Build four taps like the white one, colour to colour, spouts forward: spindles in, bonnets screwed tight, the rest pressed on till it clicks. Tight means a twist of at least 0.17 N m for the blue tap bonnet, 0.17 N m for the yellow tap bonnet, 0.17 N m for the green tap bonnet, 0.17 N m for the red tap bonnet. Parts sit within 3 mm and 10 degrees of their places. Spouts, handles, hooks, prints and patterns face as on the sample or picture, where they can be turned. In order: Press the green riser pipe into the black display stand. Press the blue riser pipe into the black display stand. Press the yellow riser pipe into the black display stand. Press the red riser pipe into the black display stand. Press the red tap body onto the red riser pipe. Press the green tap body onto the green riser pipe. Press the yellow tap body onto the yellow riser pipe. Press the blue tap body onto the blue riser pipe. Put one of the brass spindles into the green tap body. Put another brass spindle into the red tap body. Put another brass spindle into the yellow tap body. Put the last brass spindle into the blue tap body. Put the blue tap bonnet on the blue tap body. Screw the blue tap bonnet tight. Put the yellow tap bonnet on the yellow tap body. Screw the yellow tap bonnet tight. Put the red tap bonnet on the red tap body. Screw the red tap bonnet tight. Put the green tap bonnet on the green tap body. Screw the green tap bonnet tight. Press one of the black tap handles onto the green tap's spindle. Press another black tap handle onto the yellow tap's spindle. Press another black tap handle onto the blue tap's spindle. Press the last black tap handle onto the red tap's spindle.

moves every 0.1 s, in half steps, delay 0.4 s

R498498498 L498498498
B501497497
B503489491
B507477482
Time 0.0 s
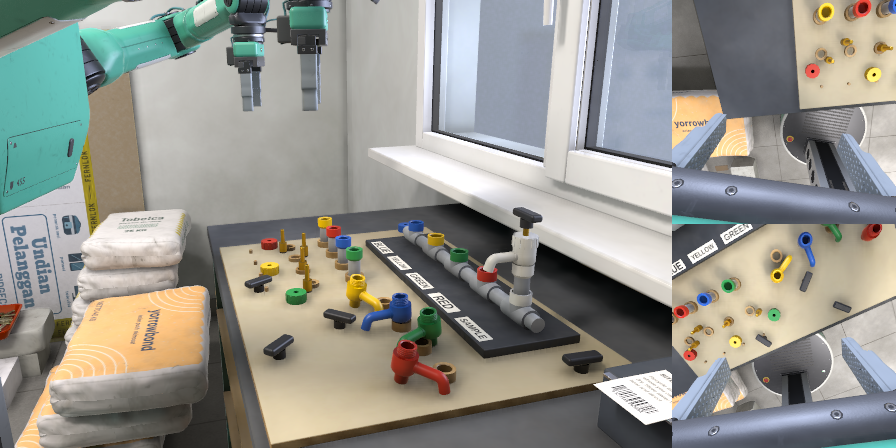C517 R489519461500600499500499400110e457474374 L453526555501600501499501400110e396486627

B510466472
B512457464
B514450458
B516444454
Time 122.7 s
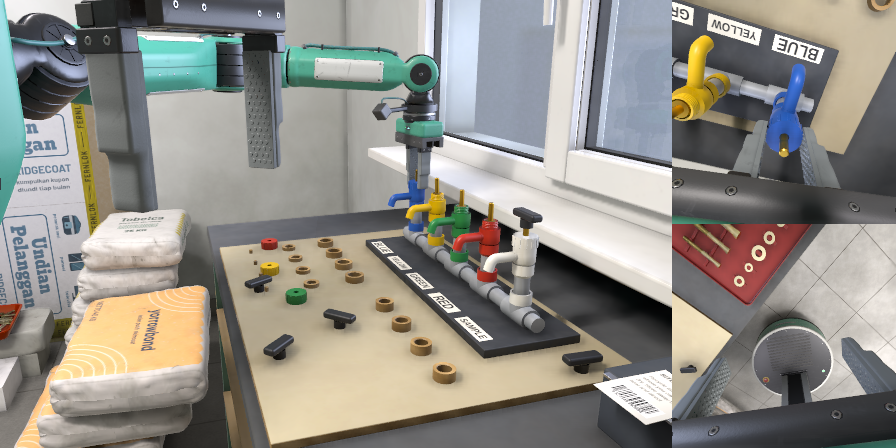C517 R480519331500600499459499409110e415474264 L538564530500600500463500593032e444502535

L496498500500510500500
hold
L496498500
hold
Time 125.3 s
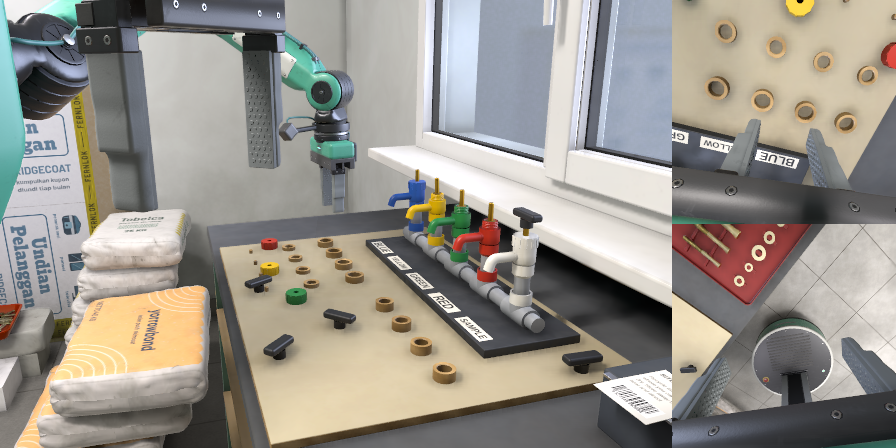C517 R480519331500600499459499409110e415474264 L492572512500600500462500592046e419465537

L440540476500492502500
L461530484500496502500
L479518492500498500500
L490508497
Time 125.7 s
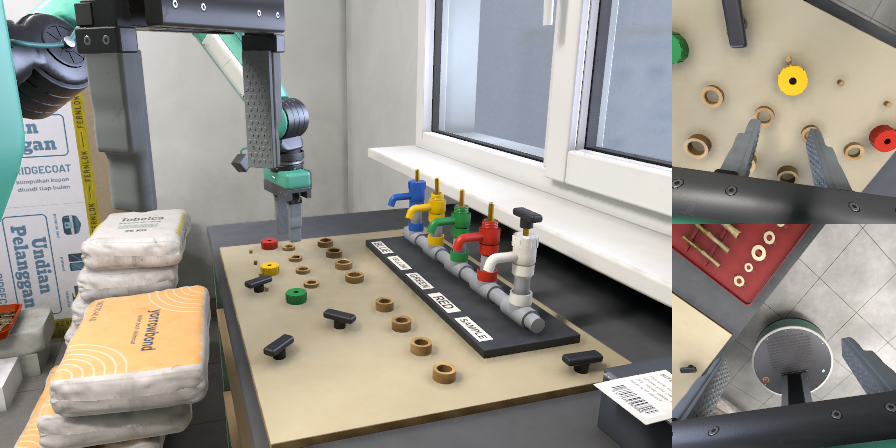C517 R480519331500600499459499409110e415474264 L472583504501600500451501587046e416459535

hold
hold
hold
hold
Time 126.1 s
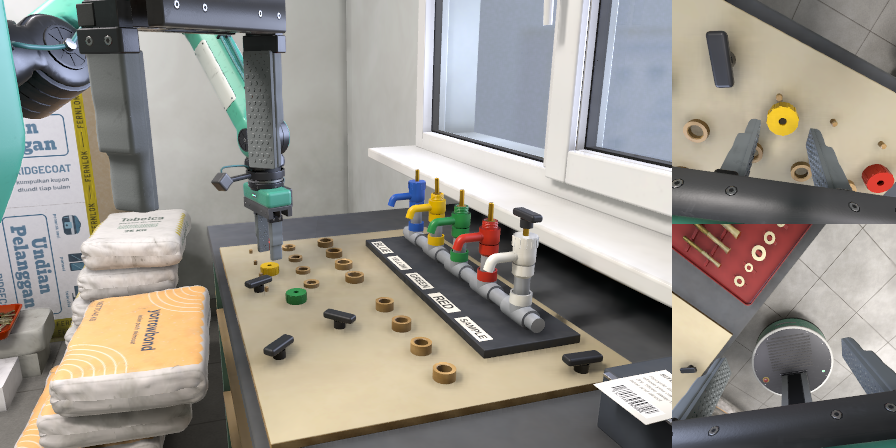C517 R480519331500600499459499409110e415474264 L465589501500600500448500585046e418460535

hold
L500498500
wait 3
L496496500500486500500
L496494500502474500500
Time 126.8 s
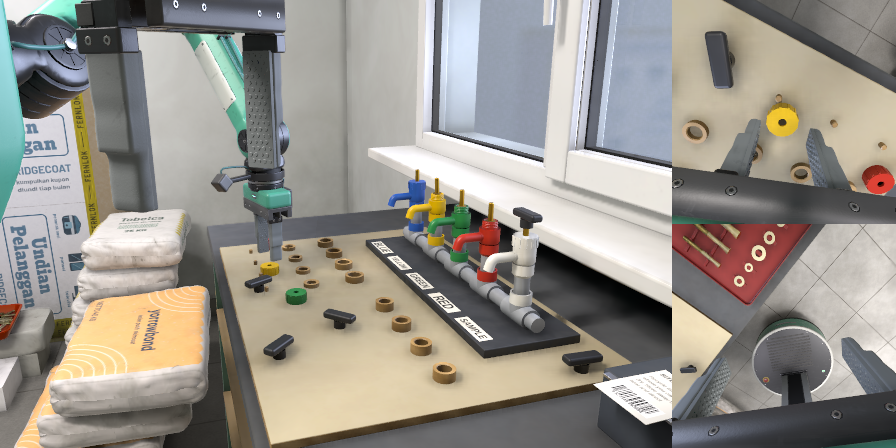C517 R480519331500600499459499409110e415474264 L465589501500600500448500585046e418461535

L494496499502470498500
L494500499500472498500e493508505
L494502499500480500500
L496500500500490500500
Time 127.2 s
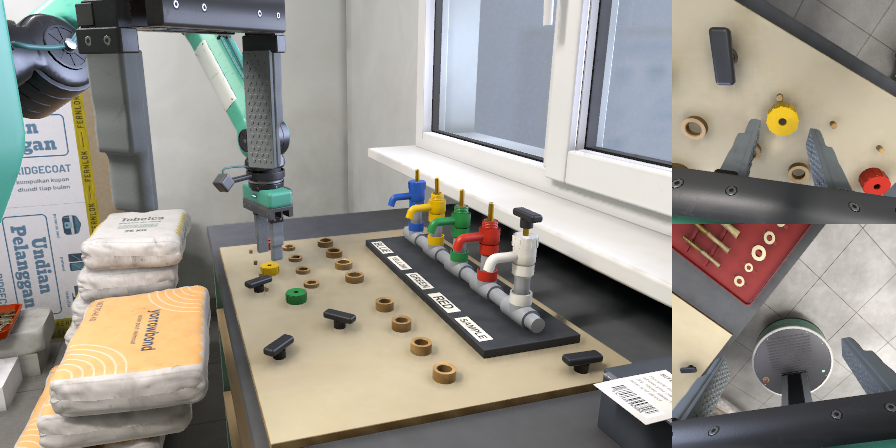C517 R480519331500600499459499409110e415474264 L465589501500600500442500581046e418460535

hold
hold
L500516496
L503534494502498500500
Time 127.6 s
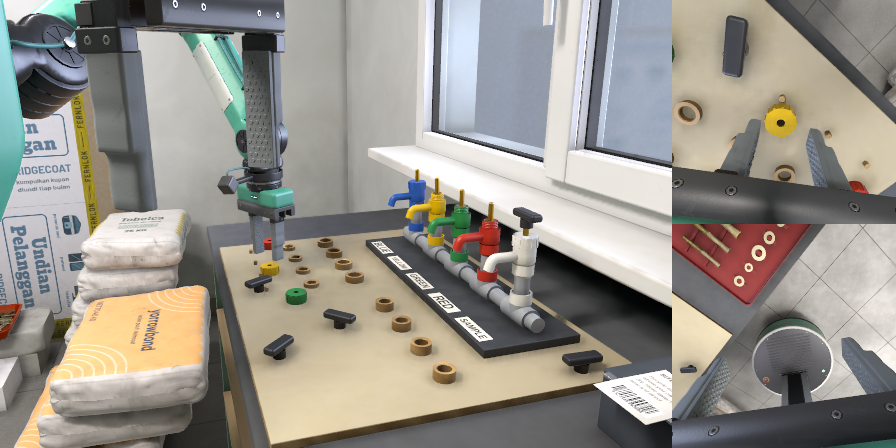C517 R480519331500600499459499409110e415474264 L464590501500600500429500570046e417461536

L502532496
L498518500500500500500
L496508500
L496502498500500500460
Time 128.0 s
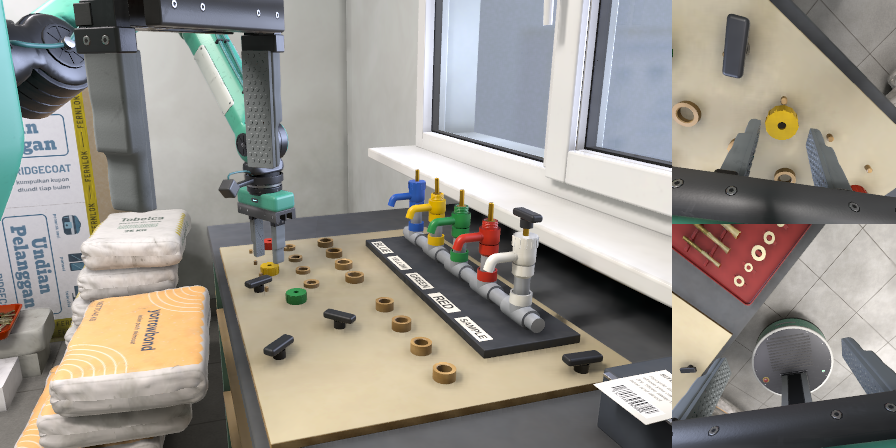C517 R480519331500600499459499409110e415474264 L465592500500600500428500569046e418462536

L498498498500500500460
L498498500500500500462
hold
hold
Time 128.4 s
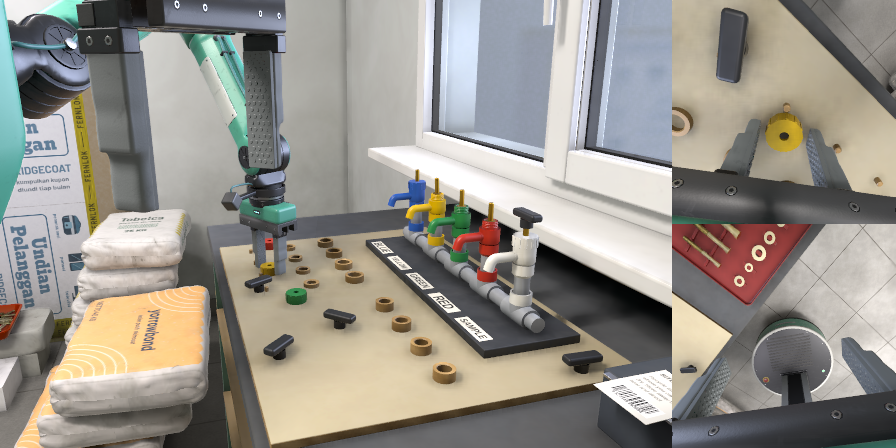C517 R480519331500600499459499409110e415474264 L465596500500600501428500569046e422467537

L498496500
L498490500500498500500
L498468498500490500500
L504442498500474498500
L522412500500446498500
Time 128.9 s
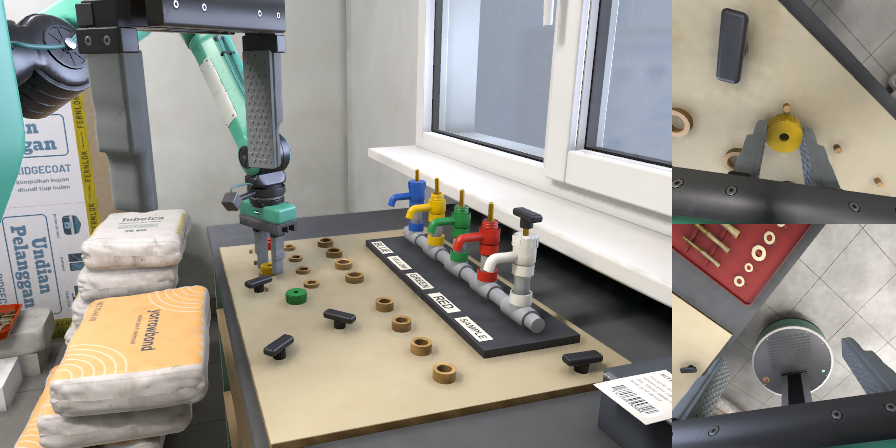C517 R480519331500600499459499409110e415474264 L465596500500600501428499569032e422467537

L544394502500420498500
L570402505498404500500
L592418507498396500500
L608436508500392500500
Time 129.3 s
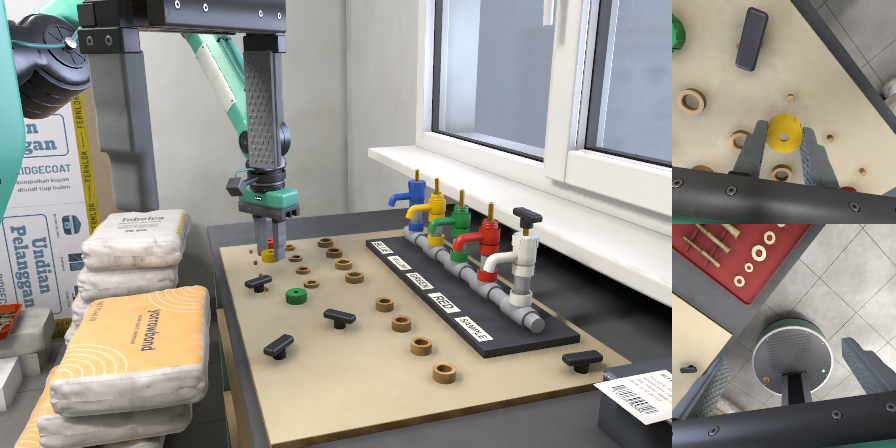C517 R480519331500600499459499409110e415474264 L466587501500600501418500557032e418462536

L614450509500390498500
L616458509500388498500
L616460509500388498500
L616460509500390496500
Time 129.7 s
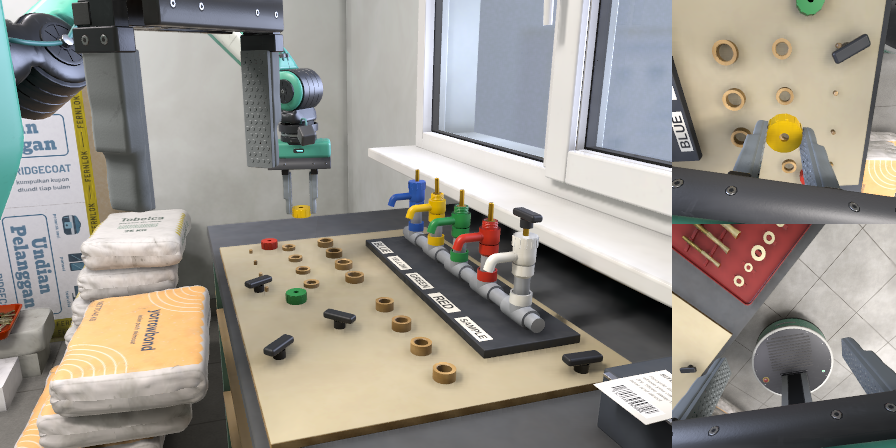C517 R480518331500600499459499409110e415474264 L483567502500600501401500486032e414457534

L612462509500398496500
L580472506500428498500
L544484504500460498500
L528488503502474498500e522552502
